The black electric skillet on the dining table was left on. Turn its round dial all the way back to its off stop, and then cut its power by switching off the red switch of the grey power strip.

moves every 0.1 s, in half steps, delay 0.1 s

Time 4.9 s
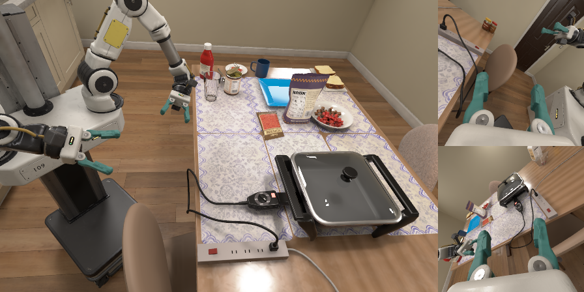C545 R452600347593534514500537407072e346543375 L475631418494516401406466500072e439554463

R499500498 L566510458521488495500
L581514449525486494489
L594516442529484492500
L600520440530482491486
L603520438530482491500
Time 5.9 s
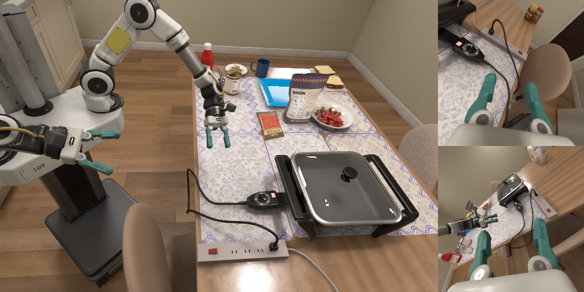C545 R452600347593534513500536407072e346543375 L516640393518553417407483469047e451559449

L600534440532480489500
L596538441532480489500
L592546443532480489500
L585550446530482491500
L570552454526484491500
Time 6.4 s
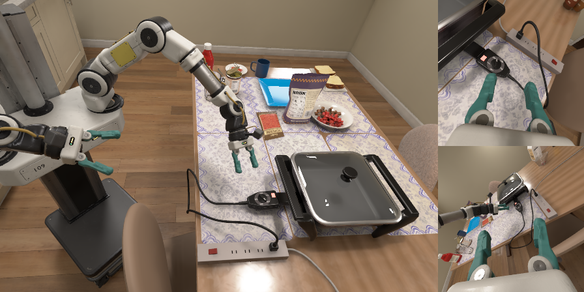C545 R452600347593534513500536407072e346543375 L540650378533570437412499453047e462570433

L550546464520486490500
L530538476516488491500
L517526486511492495500
L506514495
L502504499503498498500
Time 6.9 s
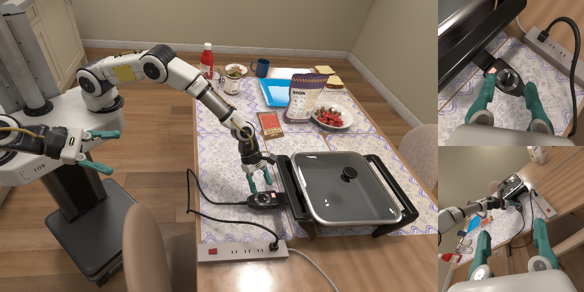C545 R452600346593534513500537407072e346543375 L552661370542577452417512446047e465582418

hold
hold
L498498501
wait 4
L496496501
hold
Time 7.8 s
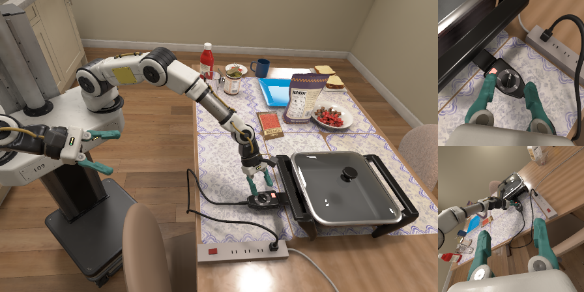C545 R452600346593534514500537407072e346543375 L552662370543578454417513446047e465583417

hold
hold
L502508496500500500472
L504518492500498500500
L506528491
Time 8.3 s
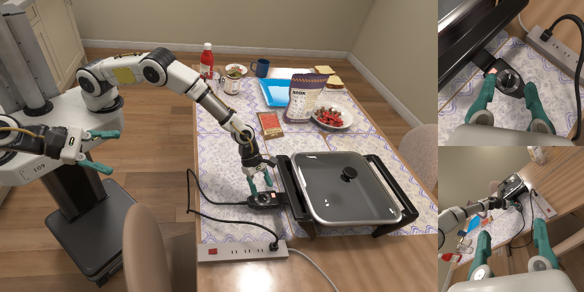C545 R452600347593534514500537407072e346543375 L553663370543578454417513446047e465583417

L507528493497498500500
L506526495497498500500
L503524498
L500520500499498498500
L500512500499498498488
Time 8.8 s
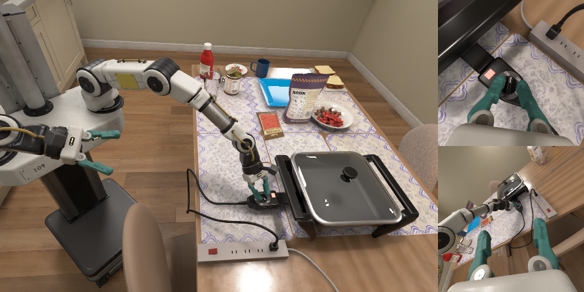C545 R452600346593534514500537407072e346543375 L554670368543577454418512444019e468590416

L498508501
L497504500
L497506500
L497506500500498500500
L498506501498486501500
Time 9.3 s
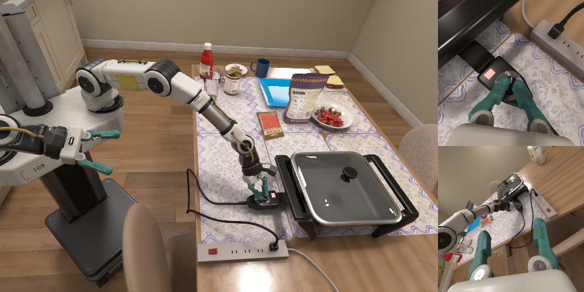C545 R452600347593534514500537407072e346543375 L555671368544577454419513443006e468591416

L498506501498474501500
L498506501496458501500
L498506501493448500500
L498508501491442501500
L500508503491442501500
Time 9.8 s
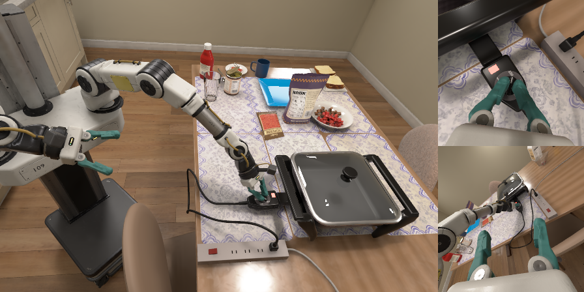C545 R452600346593534514500537407072e346543375 L555671369557575466439510421006e465589410

L500508503493442500500
L500508503493442500500
L500508503492442499500
L500506503490442500500
L501506502490440500500
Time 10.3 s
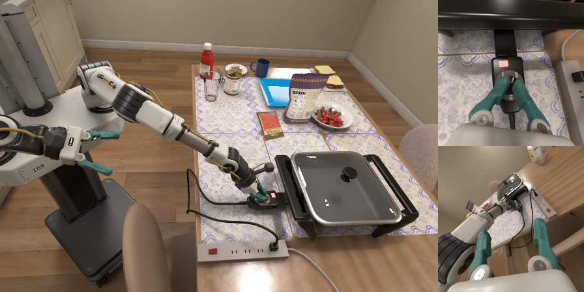C545 R452600346593534514500537407072e346543375 L555671369567573491483504402006e452598390

L501506502492442499500
L501506502493454497500
L501506502496466498539
L501506502497482500500
hold
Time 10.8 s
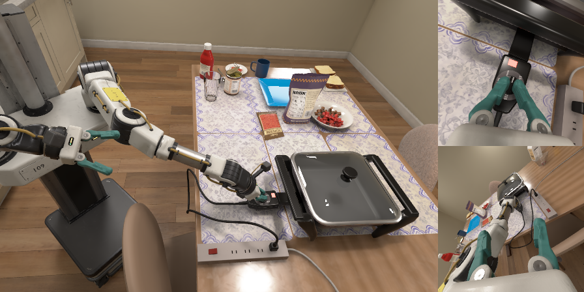C545 R452600346593534514500537407072e346543375 L555671369567573514521499402006e447614385

hold
hold
hold
L498498501
hold
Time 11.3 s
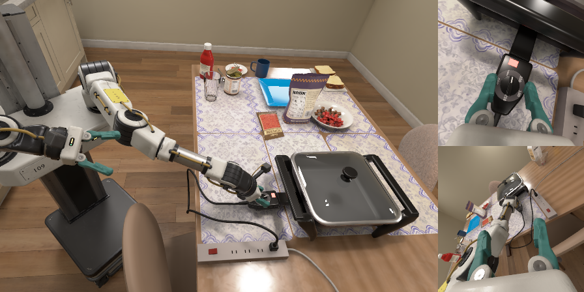C545 R452600346593534514500537407072e346543375 L555672369567573514522499402045e448615386

L497494502500502500500
L498492501503520500500
L499490498506540501500
L499494498508562501500e512418513
L497498500511578502500
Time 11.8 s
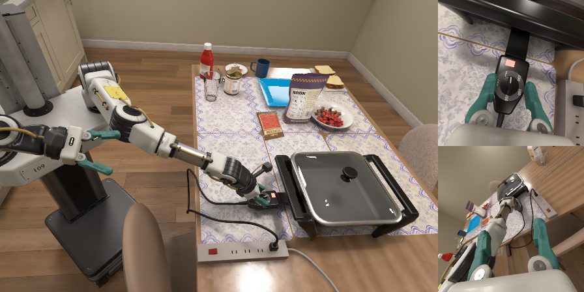C545 R452600346593534514500537407072e346543375 L555671369568573504505501400045e447611385

L494502499511586502500
L495498496511590502500
L498492494510590500500
L498488494510592500500
L498490497510590500500
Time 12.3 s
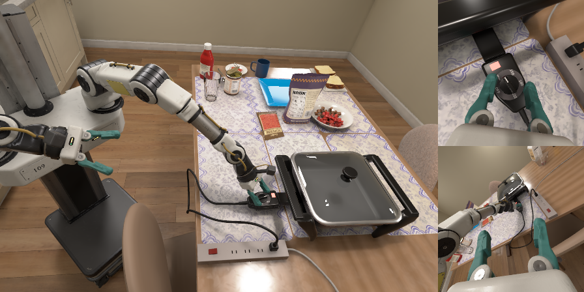C545 R452600346593534514500537407072e346543375 L555672368556576467439511422045e461590404

L497494500510586503500
L497498502507570503500
L495500504505550504500
L495498504503528500500
hold
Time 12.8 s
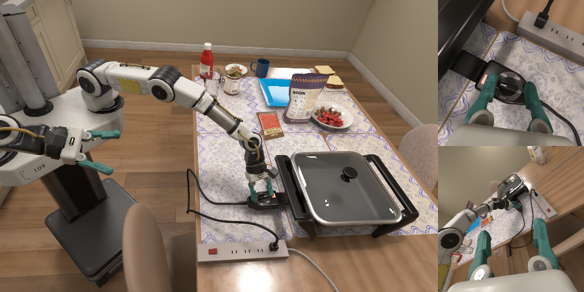C545 R452600347593534514500537407072e346543375 L554671368530579447406514468045e470597416

L496498501500504500500
hold
hold
hold
L498500501
L500504500500500500485
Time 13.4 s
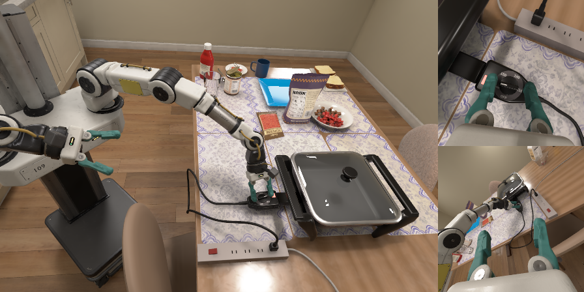C545 R452600347593534514500537407072e346543375 L554671368528580446405514471045e470598417

hold
hold
hold
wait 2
L496496501500498500497
L496496501497488500500
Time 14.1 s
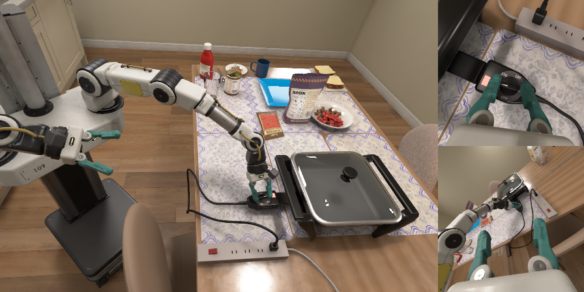C545 R452600346593534514500537407072e346543375 L555672368528580446405514471033e470599417

L498496501496474501500e494476499
L498496501494456499500
L498496501493444500500
L498496501492438499500
L498496501490438500500
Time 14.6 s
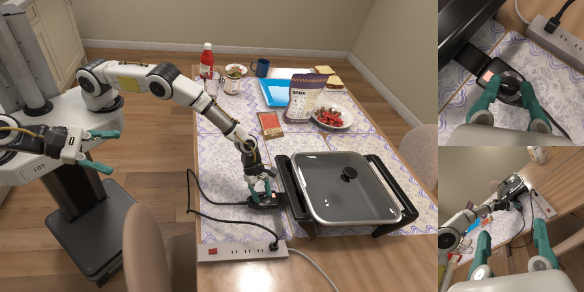C545 R452600347593534514500537407072e346543375 L555672368542578453416513447033e468593415

L500498503492436499500
L498498504492436499500
L498500504492436499500
L498500504492436499500
L498498504492436499500
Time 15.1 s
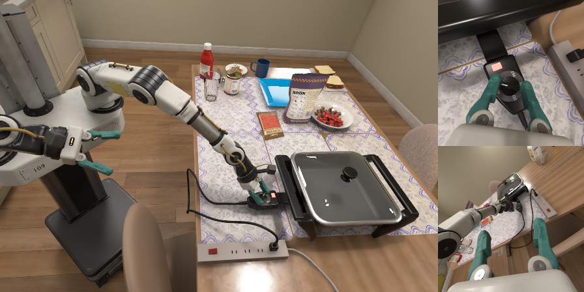C545 R452600346593534514500537407072e346543375 L555672369562575475454508411033e459591401

L500498503492436499500
L500496503490438497500
L500496503490440497500
L500496503492448496500
L500496500495456496500
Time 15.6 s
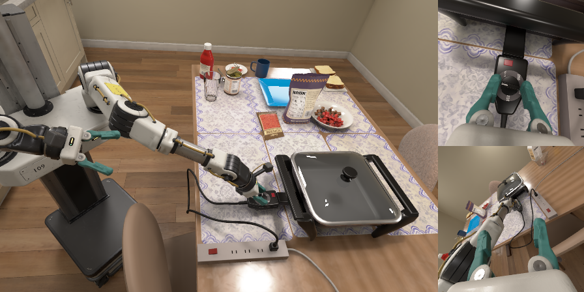C545 R452600346593534514500537407072e346543375 L555671369567574504505500400033e447609385

L500496500496466498500
L498498501496476498505
L497498500497486500500
L497498500
hold
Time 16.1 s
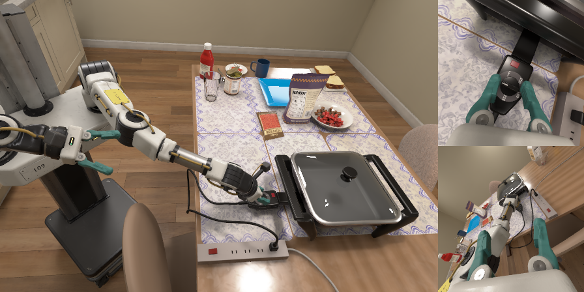C545 R452600346593534514500537407072e346543375 L555671370565573518530497405034e449617387

hold
hold
hold
L497498500499498498511
hold
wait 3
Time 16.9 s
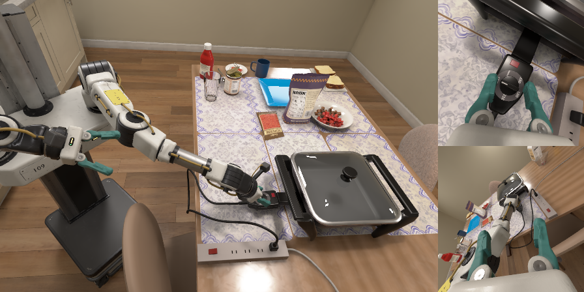C545 R452600346593534514500537407072e346543375 L555671369566573519531497405044e449617387

hold
R504506499498500501494 L498490501
R518518494498502504500 L496480501
R538534487496504508483 L496454501500506503512
R556546482494506512500 L495422504501516509500
R566560479491506514487 L494396509501526512523
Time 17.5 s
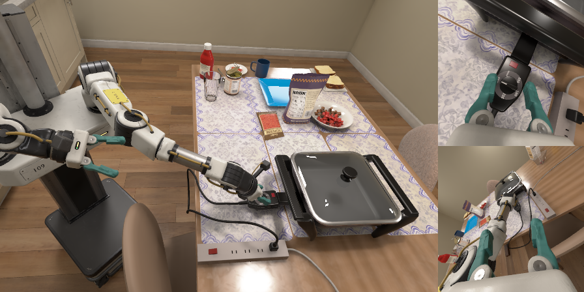C545 R456604345592537512498535406055e350543372 L555668369565573518530497405044e448615386

R572568477489506515500 L490390517502530513500e490400503
R577574477488508518486 L485390531502530513520e489394513
R578576475488508518500 L480398544501530514500
R576576475488508518487 L477412551499526513500
R574578476488508518500 L479432550501522512500
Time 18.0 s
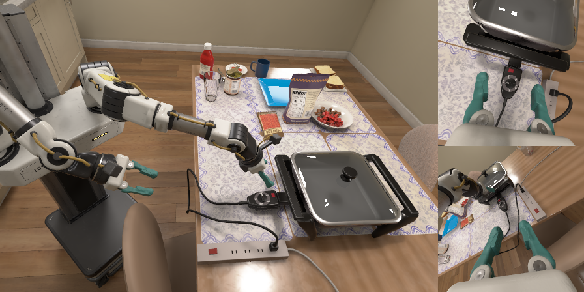C545 R474621339587550504489527404028e372547362 L553643375560580504507500400072e444591387

R573580475488510518490 L483456537501516509500
R571584476488508518500 L491478521
R567584476487508517495
R566588479488508518500
R562588480488508518500
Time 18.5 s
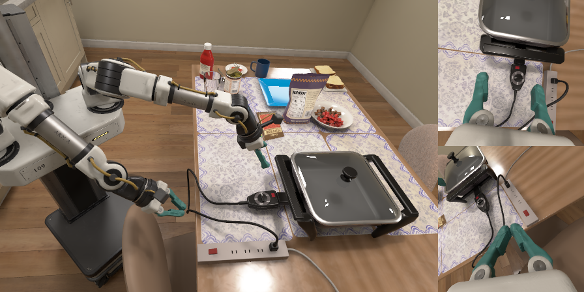C545 R492641333578563494480516403000e393560354 L550634382556583497496500400072e443580391

R560586477489508515500
R550580477491508514500 L497498500
R537574483491508514500
R525560490493506510500
R516544496495504506500
